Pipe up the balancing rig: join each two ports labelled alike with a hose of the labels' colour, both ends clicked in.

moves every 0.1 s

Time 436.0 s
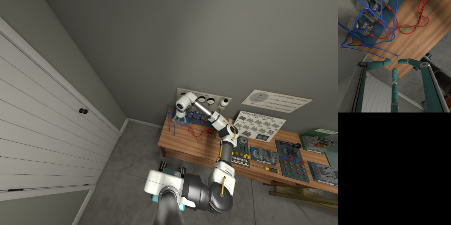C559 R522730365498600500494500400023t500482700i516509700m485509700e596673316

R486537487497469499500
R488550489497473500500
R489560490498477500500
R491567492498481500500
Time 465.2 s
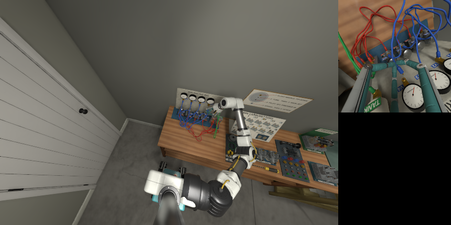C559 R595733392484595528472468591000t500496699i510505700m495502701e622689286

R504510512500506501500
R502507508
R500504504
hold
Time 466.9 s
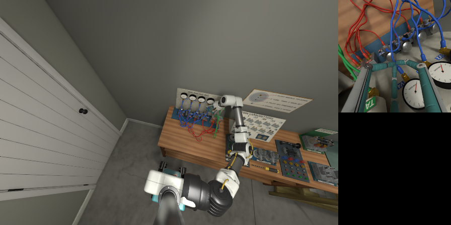C559 R599737400485595529476468592000t500496699i510505700m495502701e618688292

R500501503
R499499504
R499497504
R499495504
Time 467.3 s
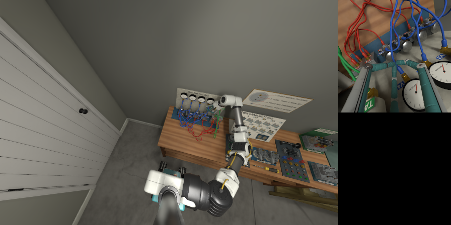C559 R599738401485595528476469592000t500496699i510505700m495501701e617688293

R499493504
R499491504
R498491505
R498491505
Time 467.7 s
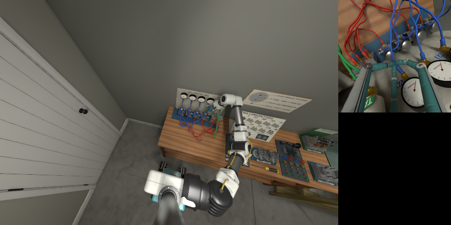C559 R599737402485595528476469592001t500496699i510504700m495501701e617687294

R498493505
R499495504
hold
hold
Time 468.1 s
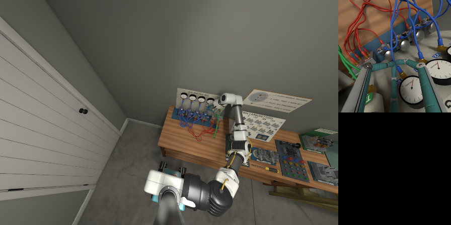C559 R599735403485595528476469592001t500496699i511503700m495500700e617686295

hold
hold
hold
hold
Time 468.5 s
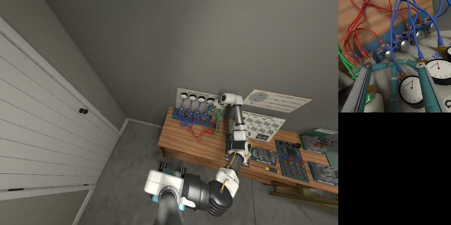C559 R599735403485595528476469592001t500496699i511503701m496500700e617686296

R500498504
R500499507t500528487i462481480m536482479
R500499510t500529487i461481479
R500499513
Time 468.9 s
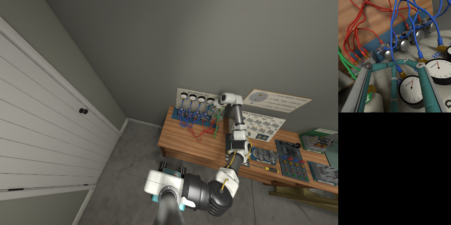C559 R599735404485595528476469592001t500495699i511503701m496500700e616686297

R501498515i461481479
R502497516t500529486m536482479
R502496516
R501495515
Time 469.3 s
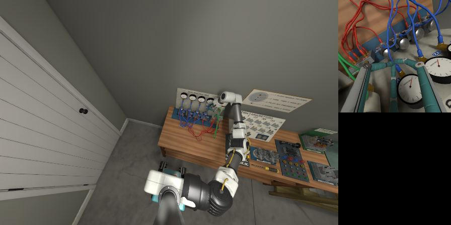C559 R600735407484595527476470592003t500493700i511498700m496497700e614684300

Rt500532486
hold
R500496511503501500500
hold
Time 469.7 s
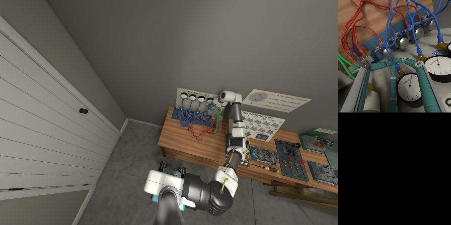C559 R600735408485595527476470592005t500491700i512496700m497496699e613684302

hold
hold
hold
hold
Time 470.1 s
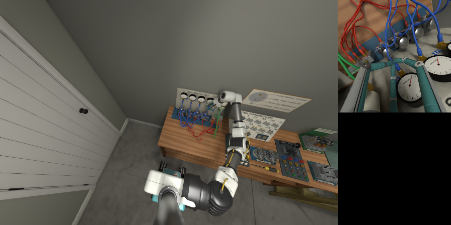C559 R600735408484595527477470592005t500491700i512495700m497496699e613684302

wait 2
R499496505
R498497500
R498498496
R498499493i461488480m535486480
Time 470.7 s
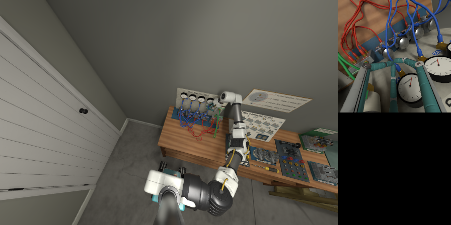C559 R600735407485595528477469592004t500492700i512496700m496497699e614685299

R498499494t500523490i470493486m525491486
R498499495t500504497i489503495m504502496
Rt500490500i502510499m490509499
R499499499t500487501i503510500m488509500
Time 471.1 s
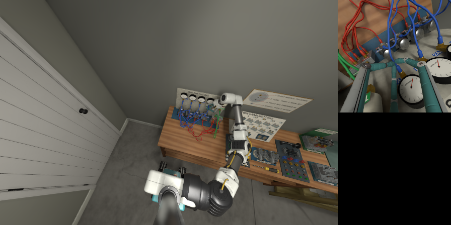C559 R599735404485594529477468592006t500493698i514500699m494502698e616686296

Rt500486502i502511501m489509502
Rt500495501i502504501m492507502
Rt500501500i501500500m499501500
Rt500502500m502499500
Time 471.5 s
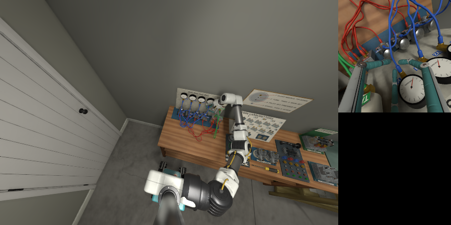C559 R599736404485594529477468592026t500481700i515510700m482511700e616686295

hold
R499498498
R499495496
R499491494
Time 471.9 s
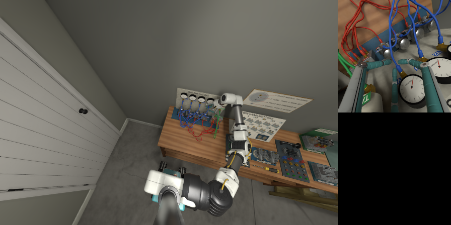C559 R600735403485594529477468592023t500482700i515509699m485509700e616686295

R497485488
R496478481
R493472469e515501482
R491467459t500497500i502501500m498501500
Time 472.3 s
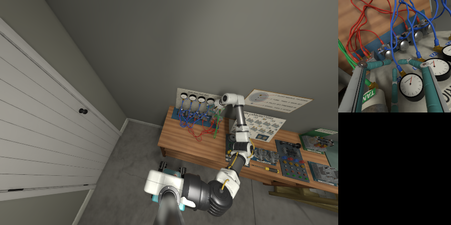C559 R599730399485594530477467592023t500482700i515509699m485509700e619685291

R486468450t500492500i507504500m493504500e516511472
R483470444t500487500i512506500m488506500e502531475
R481476440499499500500t500488500i511506500m489506500e486550480
R481481438e475559484
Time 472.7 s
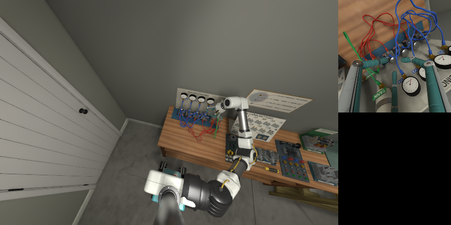C559 R595721385485594530477467592045t500471700i525514699m475514700e622693284

R484487439t500498500e475554483
R489492454499500500500e483537485
R494496472e492519490
Re497507496
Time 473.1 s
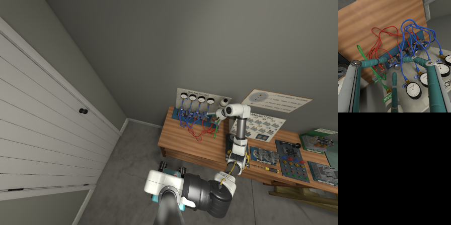C559 R591717367485594530476467591054t500467700i529517699m471517700e616707279

hold
hold
hold
hold
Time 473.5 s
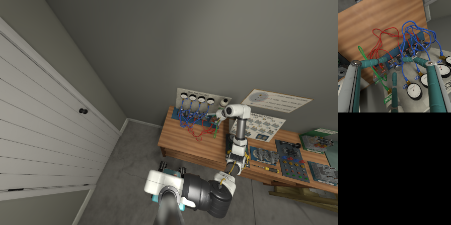C559 R591717366484594529476468592054t500467700i529517699m471517700e615707279

R498498495501498499500t500495500i504502500m496502500
R499497491501495498500t500491500i508505500m492505500
R499495482502491495500m493504500e513496485
R499493473502487493500e520491479
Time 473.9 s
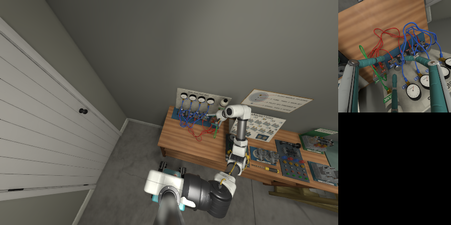C559 R591717364485594530472467590070t500459700i536521699m464521700e616707277

R499492463502481490500e530483469
R499490456502477488500e538473462
R499489451502474487500e543464455
R499489449502473487500e543458452
